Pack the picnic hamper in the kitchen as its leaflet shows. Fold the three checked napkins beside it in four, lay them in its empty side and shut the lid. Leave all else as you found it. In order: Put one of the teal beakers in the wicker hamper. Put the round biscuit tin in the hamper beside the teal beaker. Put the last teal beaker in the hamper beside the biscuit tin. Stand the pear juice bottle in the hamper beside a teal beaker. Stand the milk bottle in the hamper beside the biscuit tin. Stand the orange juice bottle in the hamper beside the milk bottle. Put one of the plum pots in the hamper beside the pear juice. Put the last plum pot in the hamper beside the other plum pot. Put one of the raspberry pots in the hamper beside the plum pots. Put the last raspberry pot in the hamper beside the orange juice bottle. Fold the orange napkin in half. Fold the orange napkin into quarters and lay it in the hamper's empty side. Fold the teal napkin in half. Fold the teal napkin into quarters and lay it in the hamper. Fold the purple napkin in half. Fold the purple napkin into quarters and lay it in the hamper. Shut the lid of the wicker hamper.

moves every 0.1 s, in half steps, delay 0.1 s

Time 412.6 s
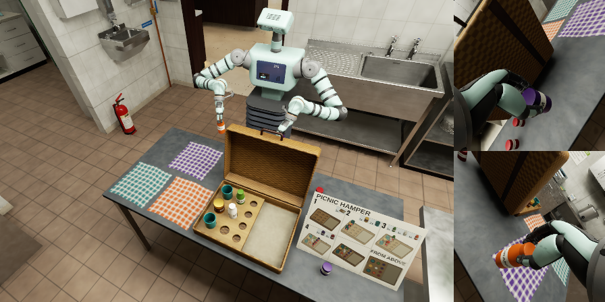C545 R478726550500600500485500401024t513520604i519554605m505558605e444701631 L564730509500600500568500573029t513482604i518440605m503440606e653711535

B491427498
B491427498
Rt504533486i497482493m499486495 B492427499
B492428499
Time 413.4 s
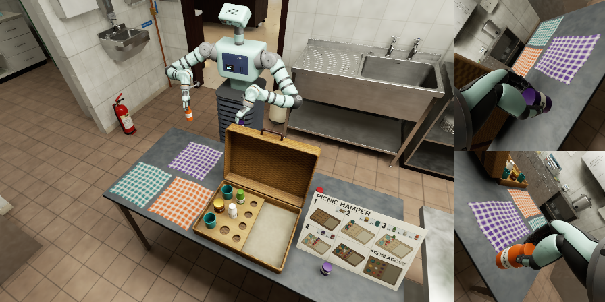C545 R423726586500600500484500401023t514520604i516555605m503557605e390701667 L509730544500600500569500573029t513482604i518440605m503440606e597711570

B492435499
B492437499
B493439499
B493441499
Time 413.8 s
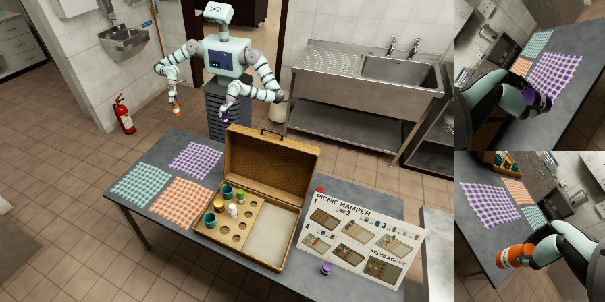C545 R398726602500600500484500401023t514520604i516555605m503557605e365701684 L484730560500600500569500572029t513482604i518440605m503440606e572711586

B493443499
Rt502532486i500482493m502486494 B494446499
B494449499
B494452499
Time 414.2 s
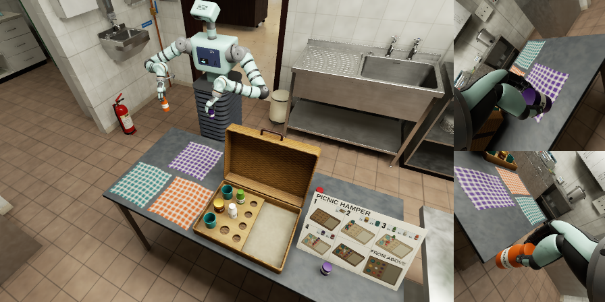C545 R379726615500600500484500401023t514520604i516555605m503557605e343701698 L465730573500600500569500572029t513482604i518440605m503440606e550711599

B495454499
B495457499
Rt501532487i501482494 B495461499
B496464500
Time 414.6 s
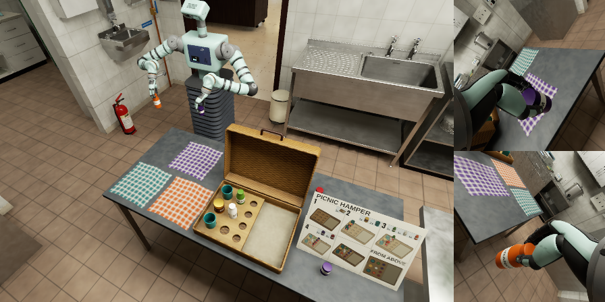C545 R360726628500600500483500401024t514520604i516555605m504557605e326701710 L445730585500600500569500572029t513482604i518440605m503440606e533711611

B496468500
B497471499
Lt502468488i498522492m501514494 B497475499
B497479500
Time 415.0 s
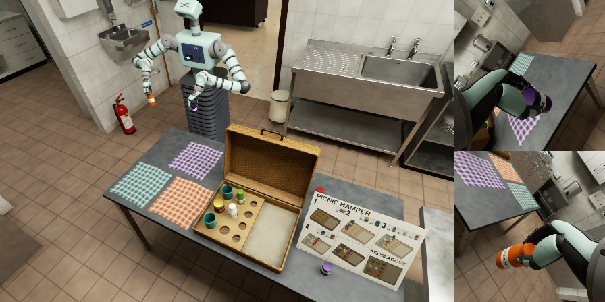C545 R348726636500600500483500401024t513520604i517555605m504558605e314701718 L433730593500600500570500572029t513482604i518440605m503440606e520711619

B498482500
B499486500
B499490500
B499493500
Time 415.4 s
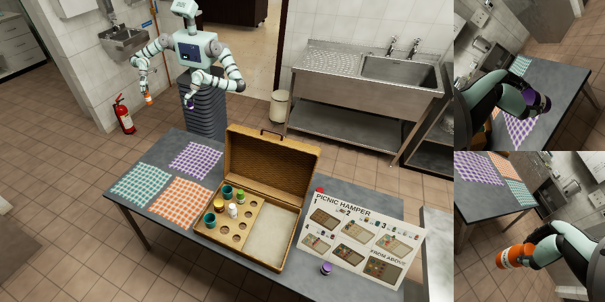C545 R342726640500600500483500401024t513520604i517555605m504558605e307701723 L428730597500600500570500572030t512483604i516440605m503441605e513711623

hold
B500498503
B500494508
B500489515
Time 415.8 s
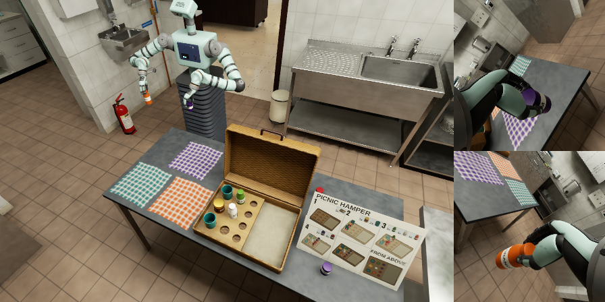C545 R341726640500600500483500401024t513520604i517555605m504558605e305701724 L426730598500600500569500572030t512483604i516440605m503441605e512711625

B500484522
B501479528
B501474534
B501469540
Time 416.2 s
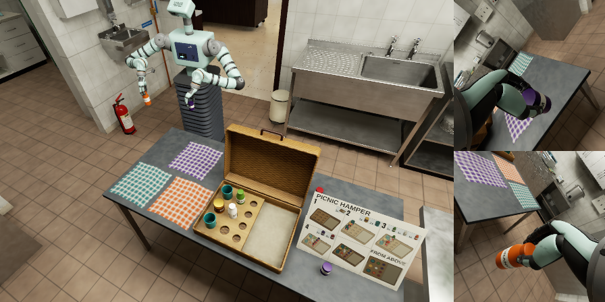C545 R340726637500600500491500400024t513520604i517555605m504558605e298701719 L428730601500600500564500577030t512483604i516440605m503441605e511711633

B501465546
B502462552
B502458557
Lt501468488i501521493 B502454561
